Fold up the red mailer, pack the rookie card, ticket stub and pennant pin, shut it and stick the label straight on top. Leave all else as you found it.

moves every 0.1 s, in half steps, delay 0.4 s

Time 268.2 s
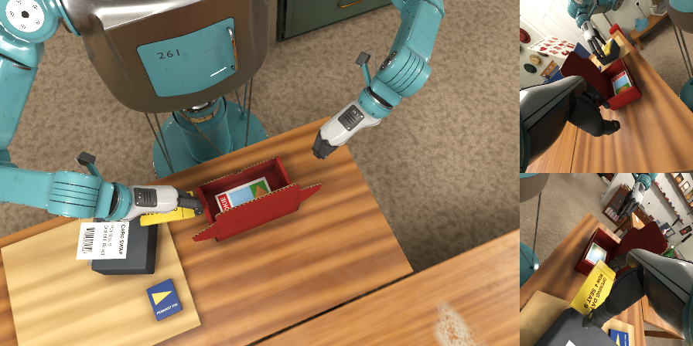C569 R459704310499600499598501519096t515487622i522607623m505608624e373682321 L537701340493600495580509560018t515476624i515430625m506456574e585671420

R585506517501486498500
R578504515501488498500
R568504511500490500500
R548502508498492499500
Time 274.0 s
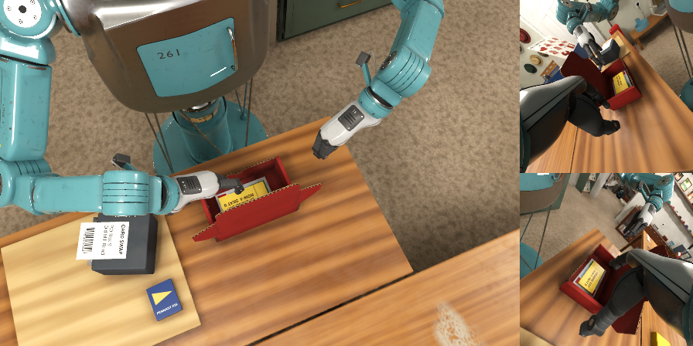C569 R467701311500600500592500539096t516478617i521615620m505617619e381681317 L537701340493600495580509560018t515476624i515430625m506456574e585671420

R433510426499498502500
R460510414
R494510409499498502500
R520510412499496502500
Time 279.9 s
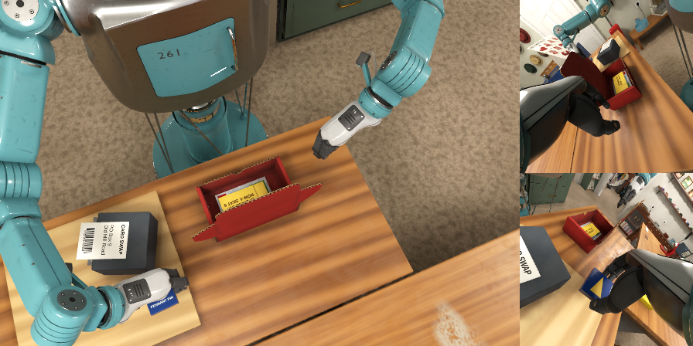C569 R454704272499600499591501542050t515512625i521577626m504578626e387673311 L537701340493600495580509560018t515476624i515430625m506456574e585671420

R484510600503502499500
R526512596
R568512577
R595510557
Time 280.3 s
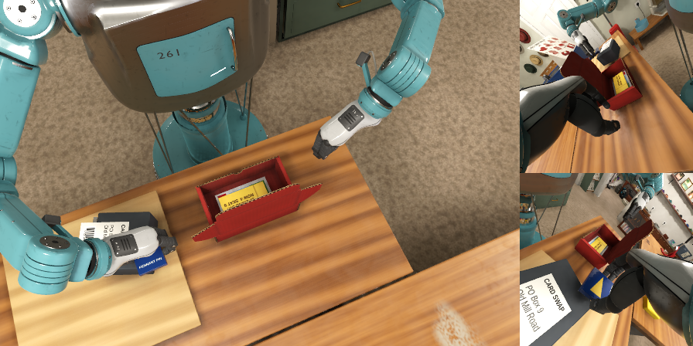C569 R444702291499600499591501541050t515512625i521577626m504578626e368676320 L537701340493600495580509560018t515476624i515430625m506456574e585671420

R606508542503502499500
R607508533
R603506526500502500500
R598504522498502499500
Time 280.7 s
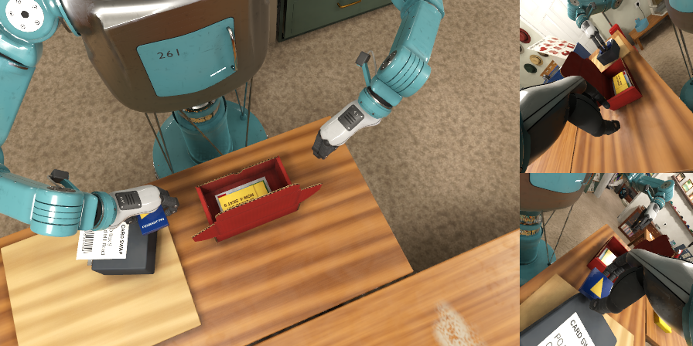C569 R451704309499600499592501540050t515512625i521577626m504578626e371681322 L537701340493600495580509560018t515476624i515430625m506456574e585671420

R593504518
R585504517501502498500
R576504514
R562504511
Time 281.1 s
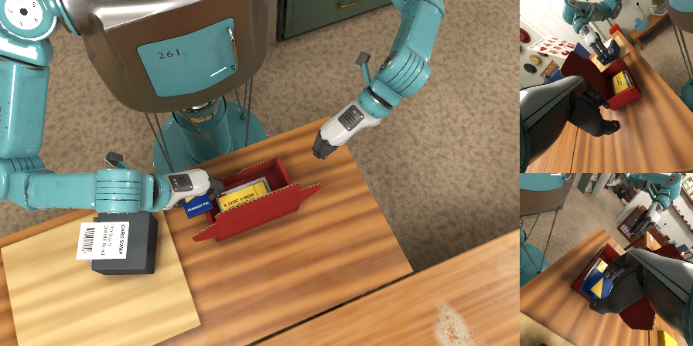C569 R473706316499600500592501539050t515512625i521577626m504578626e391685317 L537701340493600495580509560018t515476624i515430625m506456574e585671420

R536502506
hold
hold
hold
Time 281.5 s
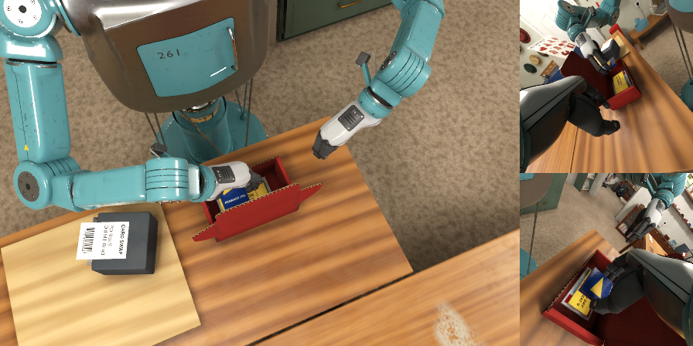C569 R490707320499600500593501538050t515512625i521577626m504578626e406686317 L537701340493600495580509560018t515476624i515430625m506456574e585671420

R500506500
R499534502
R497562503t502514499i499491499
R497562501
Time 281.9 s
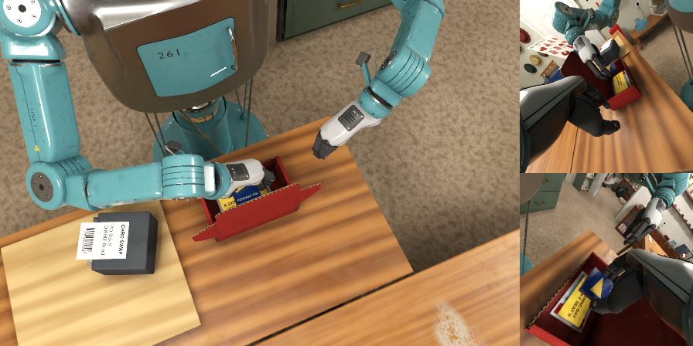C569 R493707321500600500593500538050t515512625i521577626m504578626e407686317 L537701340493600495580509560018t515476624i515430625m506456574e585671420

R500546500
R500538500
R499538502
R500528500498502499500
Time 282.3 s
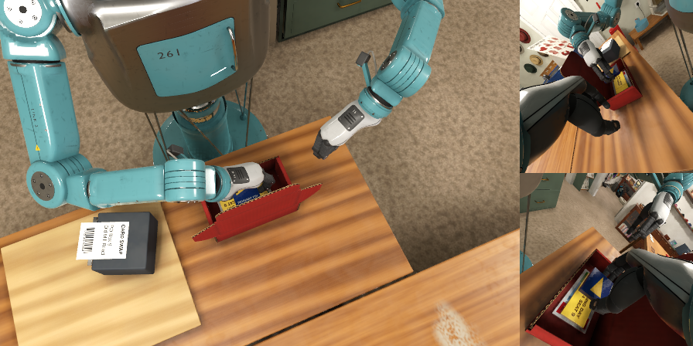C569 R493715321499600500593500537050t516512625i521577626m504578626e405690320 L537701340493600495580509560018t515476624i515430625m506456574e585671420

R500518500
hold
Rt500514498
hold
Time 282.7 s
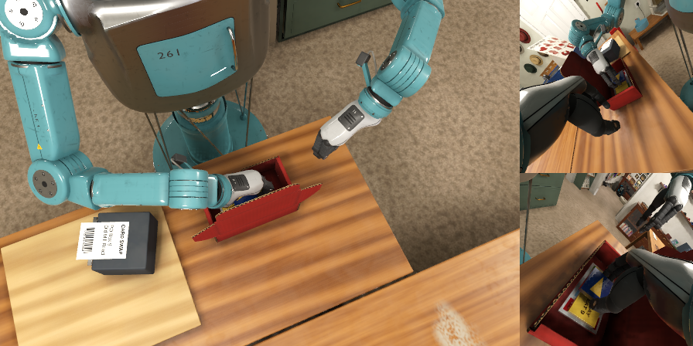C569 R493723321500600500593500537050t516512625i521577626m504577626e404693322 L537701340493600495580509560018t515476624i515430625m506456574e585671420

hold
Rt500507499i500495499m500497499 Lt500495500i500504500
R502502501t500500501i500499500m500499500
Rt500499500i500501500m500501500 Lt500495500i500504500
Rt500499500i500502500m500502500 Lt500495500i500504500
Rt500499500i500503500m500503500 Li500504500
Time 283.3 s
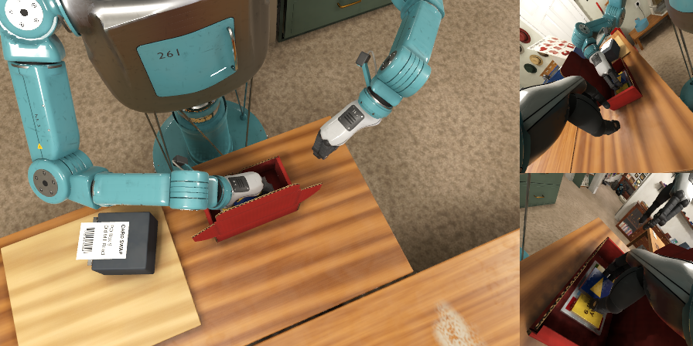C569 R493725321500600500593500537050t516512624i521577626m504577626e403693322 L537701340493600495580509560017t515475624i515431625m506456574e585671420

R500496500t500498500i500504500m500504500 L497494501500498500500t500496500i500504500
R500474500t500493500i500512500m500512500 L488462504501486498500t499496500i500505500
R501446498t500495500 L476426508503472499500t499496500i500505500
R501432498t500497500i500506500m500506500 L464408506503466499500t500495500i501505500
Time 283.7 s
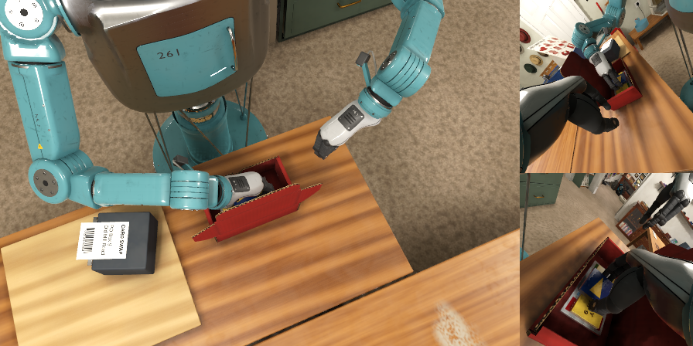C569 R493725321500600500593500537054t516509625i521578626m504578625e404693322 L537701340493600495580509560009t516470624i515435625m506456574e585671420

R496432499 L456408497504464499500t500495500i500505500
R467438491502502501500 L449414476505464498500t500495500i500505500
R436444477502508501500 L441424456505462498500t500495500i500505500
R417450471500510500500 L435440437503462497500i501505500
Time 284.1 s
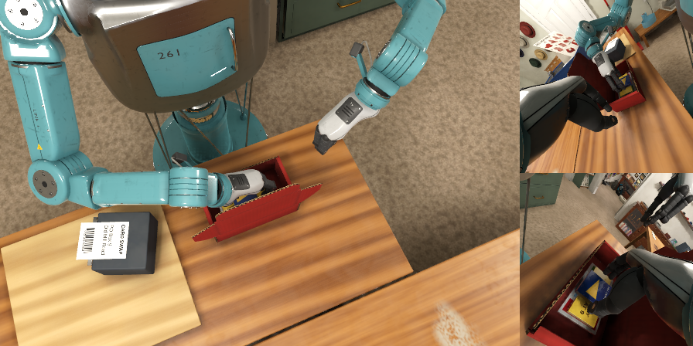C569 R493717321500600499593500537070t516504625i521589626m504589625e405690320 L534690341494600495571508570002t515465625i516441625m506456574e586667417

R414452468500510500500 L435454426503462499500t500495498i501505498m500500499
R413454463502508501500 L439466421503462499500t501490496i502510496m500500497
R413456457502510501500t499501500 L442476423503464499500t501490497
R412460454499510502500 L448482431503466499500t500496499i500504499m500500497
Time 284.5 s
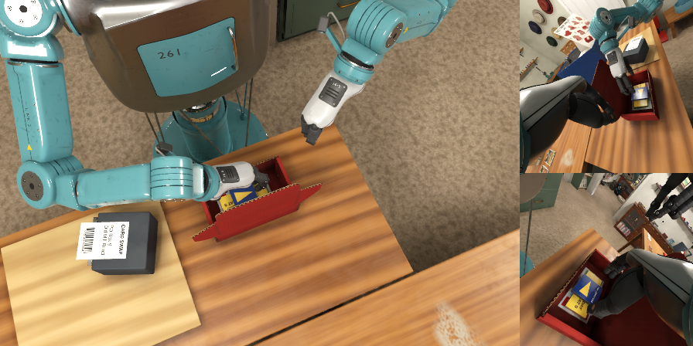C569 R484705318500600500594500533070t516504625i521589626m504589626e396685316 L523673335497600497550504586000t515460625i516446626m506456574e582664393

R416462456499510502500 L459486443503468499500i500504499m500500497
R423464460500508500500 L476492466501480498500m500500497
R432470463500508500500 Li501504499m500500497
R459482477 Lm500500499
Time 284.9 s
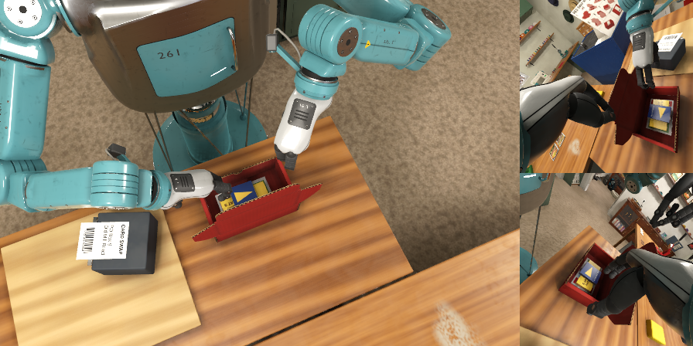C569 R466695309500600500596500527070t515504625i521589626m504589626e381679316 L511667318499600499526501597000t515458624i517448625m506456572e569658371

L502502501
Lt501497499
hold
hold
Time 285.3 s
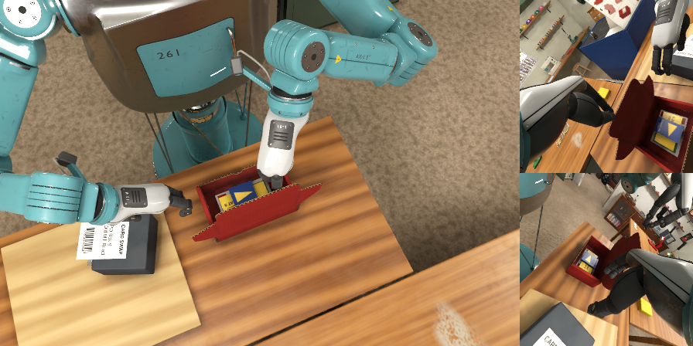C569 R451688301500600499598500521069t515505625i521589626m504589626e371674318 L506665312500600500514500599000t515458624i517447626m506456568e564655366

Rt500499500i500501500m500499500
Rt500496500i499505500m500487496
Rt501490500i497511500m501465480
Rt500486499i495514499m502459462
Rt500487498i495511498m502470459
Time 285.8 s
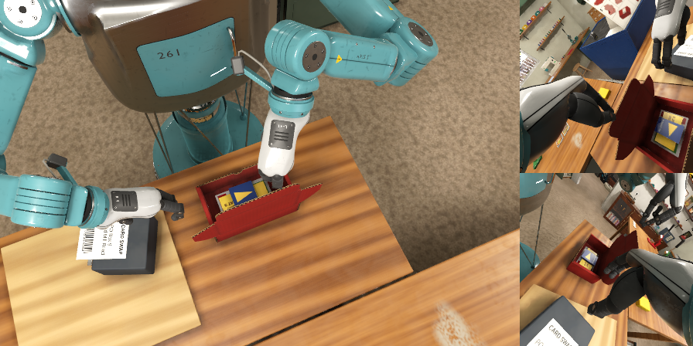C569 R450688301500600500598500521069t515505625i521589626m504589626e371674318 L507665312500600500515500599000t515459624i517447626m506456568e565656366

Ri497505498
Lt500497498
Rm500499494
Rm500500495 Li500503499
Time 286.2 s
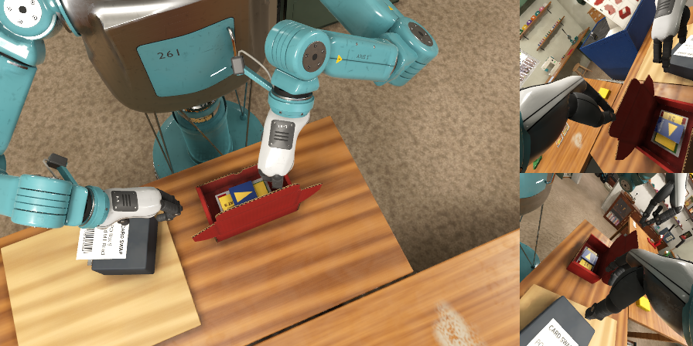C569 R450688301500600500598500521068t515493624i517603625m505550597e371674318 L507665312500600500515500599000t515459624i517447626m506456568e565656366

hold
hold
Li501502499
hold
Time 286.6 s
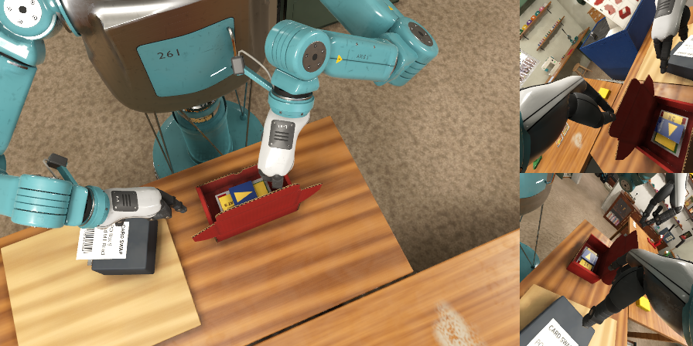C569 R450688301500600500598500521072t515488623i515606624m506543576e371674318 L507665312500600500515500599000t515459624i517448626m506456568e565656366

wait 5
Li500503499
hold
hold
hold
L491510488500490500500
L485520478500480500500
L480524474500478500500
L481524474500478500500
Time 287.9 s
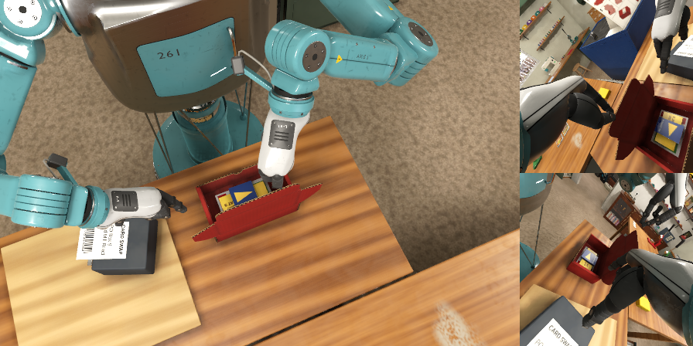C569 R450688301500600500598500521072t515488623i515606624m506543575e371674318 L507665312500600500515500599000t515459623i517447625m506456568e565656366

L488522485500486500500
L494520494
L500514500
L500506500
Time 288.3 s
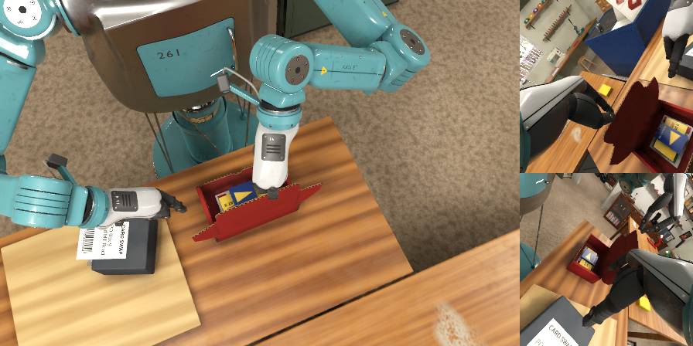C569 R450688300500600500598500521072t515488623i515606624m506543575e371674318 L503670307500600500500500600000t515459623i517447625m506456568e560657363

hold
hold
hold
hold
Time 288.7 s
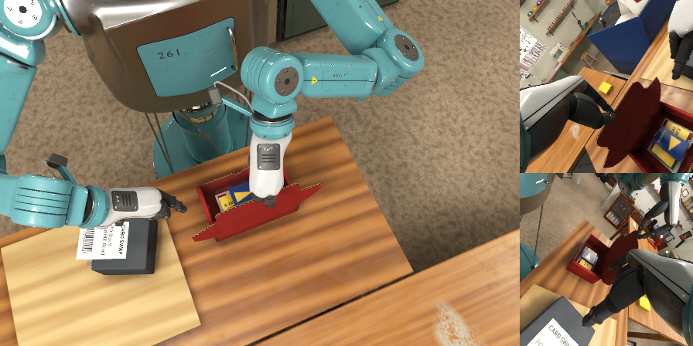C569 R450688301500600499598500521072t515488623i515606624m506543575e371674318 L502673307500600500498500600000t515459623i517447625m506456568e559658363

L502498501
hold
hold
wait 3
Lt500497499
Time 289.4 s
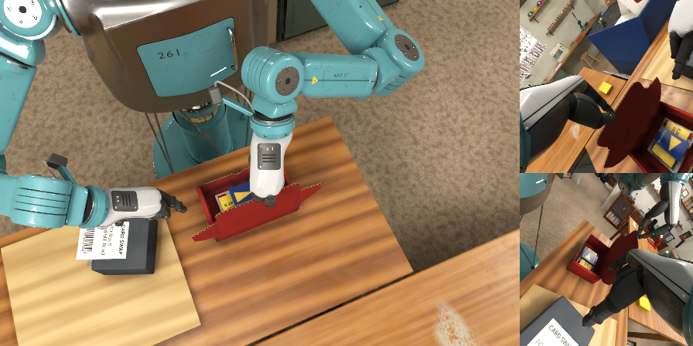C569 R450688301500600500598500521072t515488623i515606624m506543575e371674318 L503672307500600500498500600000t515459623i517447625m506456568e559658363

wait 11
L500506500
L499510502
L495510513
L491508525e509494505
L489512530t500497499i500501500e515484505
R500500500 L489516530e513492507
L491524531502508501500t500497499
L491532531503516499500i501500500
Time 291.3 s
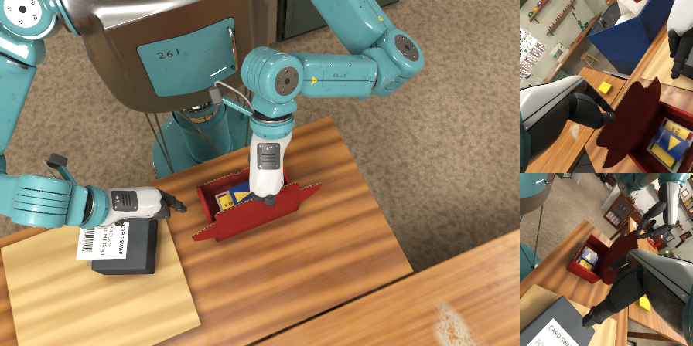C569 R450688301500600499598500521072t515488623i515606624m506543575e371674318 L502673309500600499498501600000t515460624i517448625m506456568e560658363

L493544527503526499500
L495552521504532499500t501495498i500496501
L499544510504522499500t500491497i500500499
L501526503503510499500i500504499
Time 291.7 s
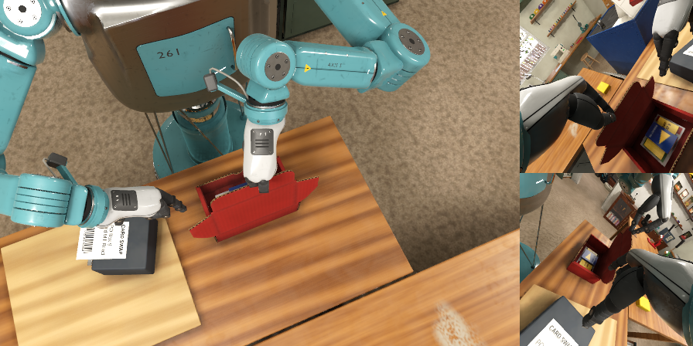C569 R450688301500600499598500521072t515488623i515606624m506543575e371674318 L499674314499600498501502600000t514462624i517451624m506456568e562658365

Lt499491498
Lt500490498i501506499
Lt500489497i501507497m500500499
Lt500488497i501508497m500500498
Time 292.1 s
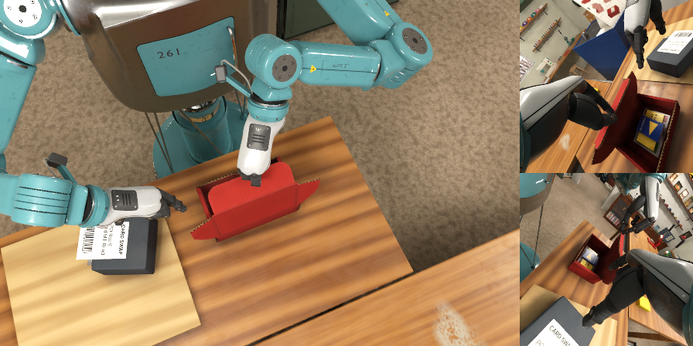C569 R450688301500600500598500521072t515488623i515606624m506543575e371674318 L498680318499600499518501598000t516462624i518448625m506456568e565662368

Lt500488496i501510496
Lt500486496i502511496m500499498
Lt500485495i502513495m500499498
hold
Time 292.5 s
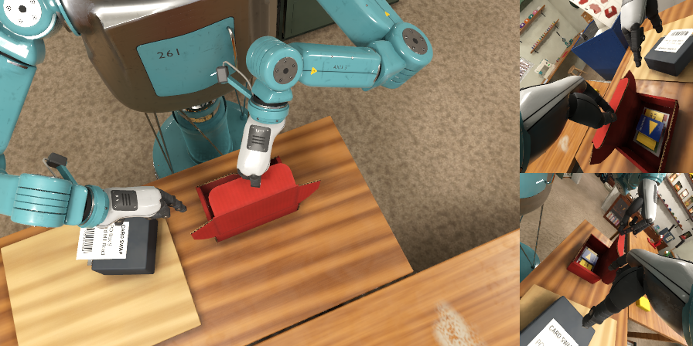C569 R450688301500600499598500521072t515488623i515606624m506543575e371674318 L498681318500600500519501598000t517460624i517448626m506456568e565662369

Lm500500498
hold
hold
hold
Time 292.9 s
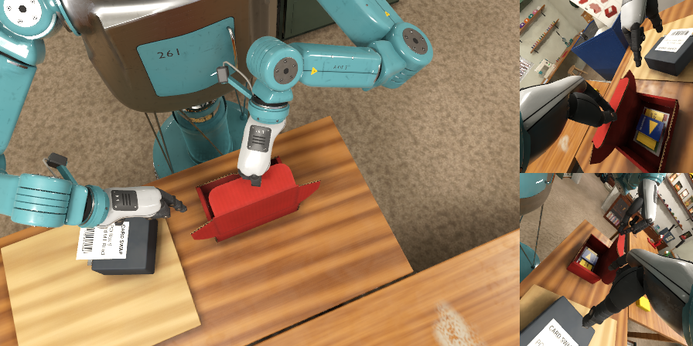C569 R450688301500600499598500521072t515488623i515606624m506543575e371674318 L498681318500600500519500598000t517460625i518449625m506455564e565662369

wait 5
R510490497500488500500t500507502i500494502 L501518498500512500500
R519480494500474500500t500512502i500487502 L501532498500524500500
R524476492498466499500t500516501i500483501 L501538498500528500500t500487496i501510496m500500499
R526476492498466499500t500512500 L501534498500526500500t500486495i501511495
R525476494498466499500t500509500i500490500 L501522498501518498500t500485495i501512495
R527478495498466499500t500510500i500489500
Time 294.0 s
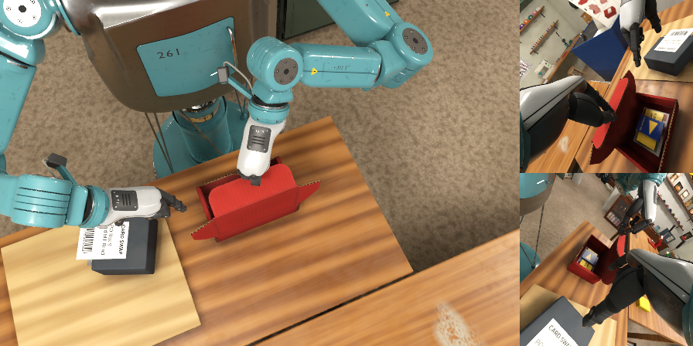C569 R451686300500600499596500526067t515491624i515603625m506543575e375673315 L498682318500600499524501597000t517459625i518449625m506455564e566663371

R530480494498466499500t500512500i500494500
R532482494498466499500i500495500e544472477
R533484497496466499500t500502500i500497500e537464479
R535488497496468499500t500502500e536464481
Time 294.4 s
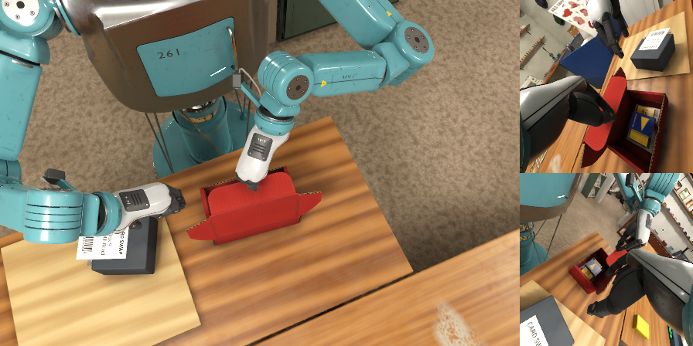C569 R458681299501600498585500552041t515508625i515583626m506543575e385670310 L498687318500600499538501592000t515458625i517449625m506455563e568665373

R537496498499466497500i500496500m500500499e539468484
R536502500499466497500t500501500i500499500e544476488 Lt501489496i502510496m500499499
R535506502498466499500e544478490 Lt500497498i501503499
R535508504496466499500i500501500e541474491 Li501502499m500500502
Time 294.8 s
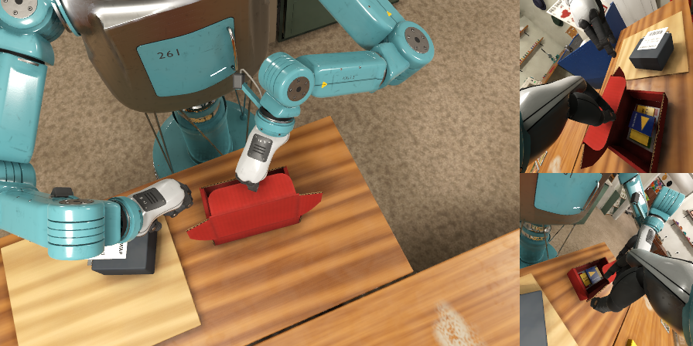C569 R464678298503600497572500569030t515515625i515578625m506543575e394664306 L498687318500600499538501592000t515458625i517449625m506455563e568665373

R533510503498466499500m500500501e539472492 Lm500501504
R528510504498466499500e535472496 Lt500496498m500501504
R525510502498468499500e533474497 Lm500501503
R520510503499474497500e526478499 Lm500501502
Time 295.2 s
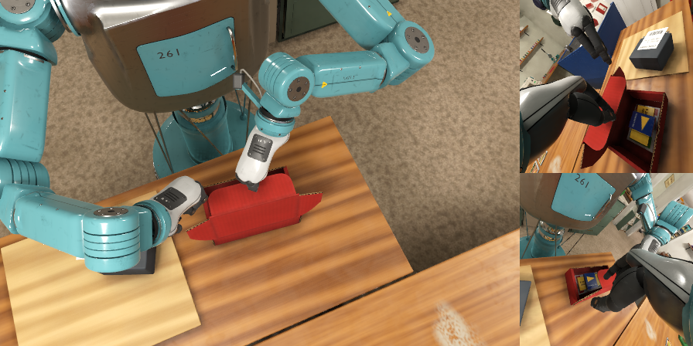C569 R471678299504600497553500585029t515516625i515576625m506543574e403658304 L498687318500600499538501592000t515459625i517449625m506454562e568666373

R511524500498484499500e513494500 Li500502500
R503536499 Lt500497499m500500501
R501536498500498500500
R500526500500498500500 Li500501499
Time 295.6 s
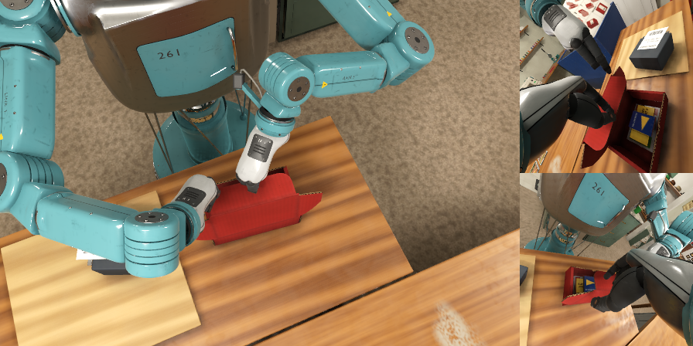C569 R477680299506600497531501595029t515516625i515577625m506543575e410653303 L498687318500600499538501592000t515460624i517448625m506456566e568665373

R500514500
hold
hold
hold
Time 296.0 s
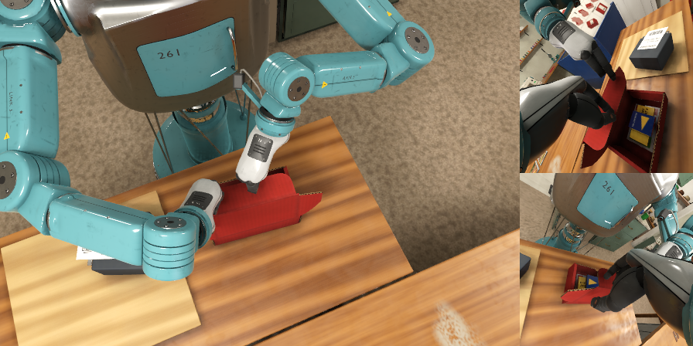C569 R478687299506600497526501597029t515516625i515577625m506543575e411655304 L498687318500600500538500592000t515460624i517449626m506456568e568666373

L502494501499510502500
L506488502499520502500t500501500i500498501m500500501
Ri500499500 L508486501497528501500t500513501i499486502m500500504
L511486500497534501500t500524501i498475501m500500506
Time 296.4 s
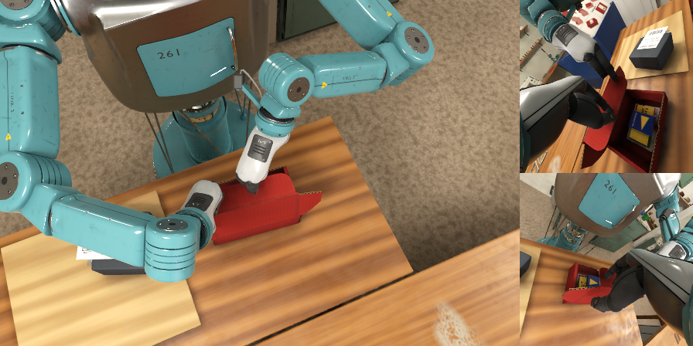C569 R478687300506600497525501597029t515516625i515578625m506543575e411655304 L498688318500600500538500592000t515460624i517448625m506456568e568666373

L511488500497538501500t500523500i499477500
L513488498497538501500i499486499
L513490498497538503500t500506499m500500501
L513490498497538503500
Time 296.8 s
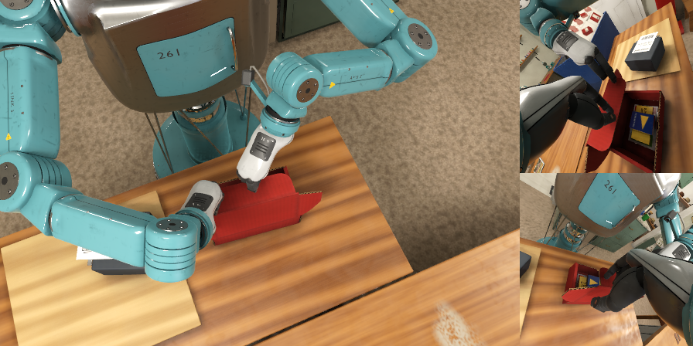C569 R478687300506600497525501597029t515516625i515578625m506543575e411655304 L499686318499600499552502585002t515466624i516440627m506456570e570664375

L516494497497538501500
Ri499498501 L517496495496538501500t500499500
L517498495496538501500
L518498496497538501500i500501499
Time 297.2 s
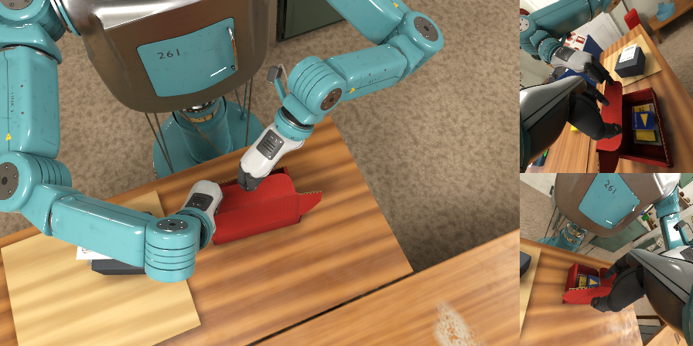C569 R478687300506600497525501597029t515516625i515577625m506543575e411655304 L502683318497600497574504568030t515484624i515422626m506456574e572664378

Ri500499500 L517500495497538501500
Ri500499499 L517500495497538501500
L517500495497540501500
Ri500500499 L519500494497540501500
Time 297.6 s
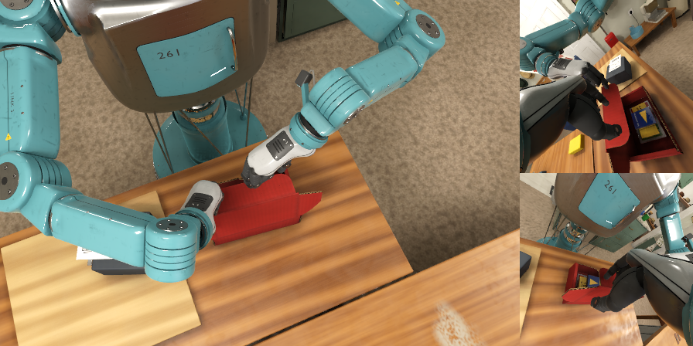C569 R478687300506600497525501597029t515516625i515577626m506543575e411655304 L505682318495600495589506545030t515484624i515422626m506456574e572664378

L517502493497538501500
L517502495496538501500
L517502495496540501500
L517502493496540501500
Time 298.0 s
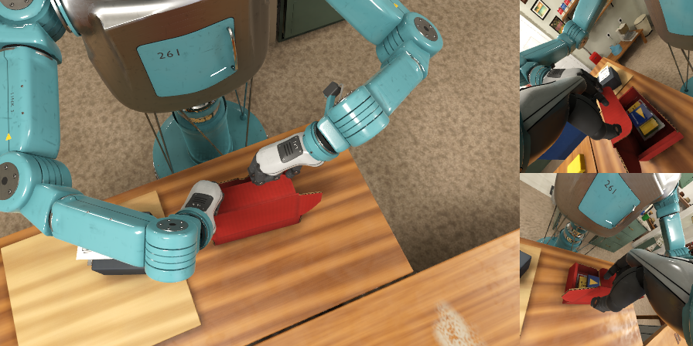C569 R478687300506600497525501597028t515516625i515576625m506543575e411655304 L509682317492600495599509514029t515484624i515423625m506456574e570664375

L515502493497538501500
L517504495497538501500
Ri501500501 L517504495497538501500e482482479
L515502495497538501500e483478477
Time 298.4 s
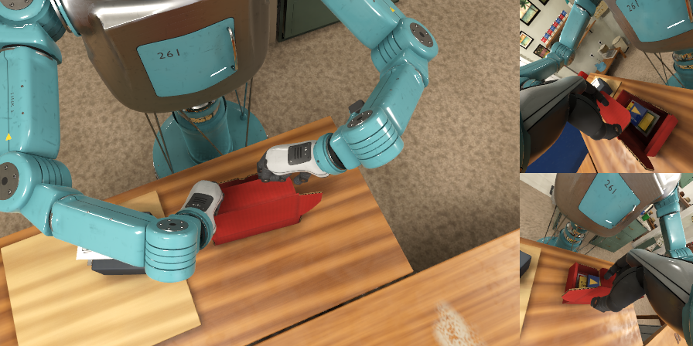C569 R478687300506600497525501597029t515516625i515577625m506543575e411655304 L512682316490599494599509489029t515484624i515423625m506456574e567663371

L515502495496538499500e483474477
R498504499501502498500 L515502495496536499500e484472479
R496508501508506494500 L515502495497536501500e485468482
R493512502516508491500 L512506496499532502500e485470482
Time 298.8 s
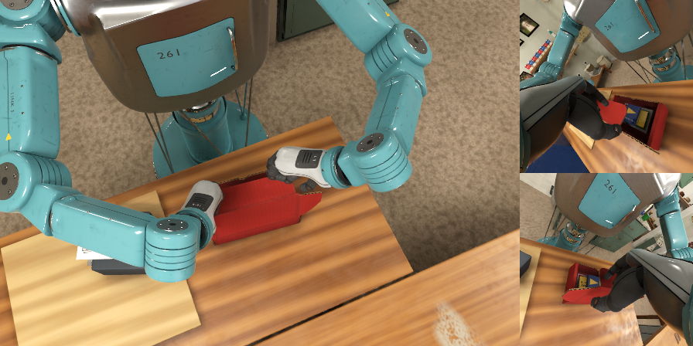C569 R478687300506600497525501597029t515516625i515577625m506543575e411655304 L515683315487599495592510462029t515484624i515423625m506456574e563659366

R490516503521510488500 L510524495504518508500e491486490
R490516503522512486500 L508540494510504514500e491504495
R490518505522512486500 L508540494513496517500e492514499
R490516505519512488500 L507528498513494517500
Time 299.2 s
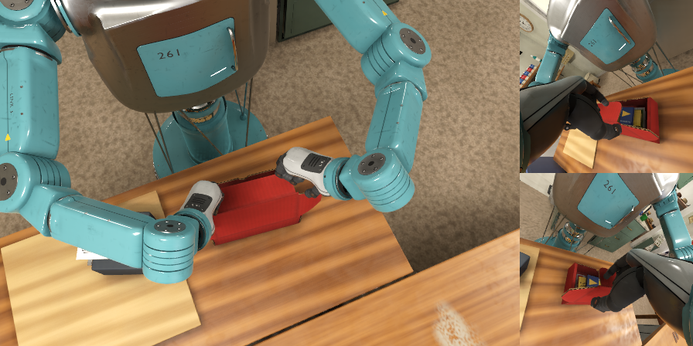C569 R478688300509600501527496596029t515516625i516577626m506543575e409658304 L518683314485599497578510438029t515484624i515423625m506456574e560653362

R495512502512508491500i499498500 L506514500509496512500
hold
hold
Li500502500
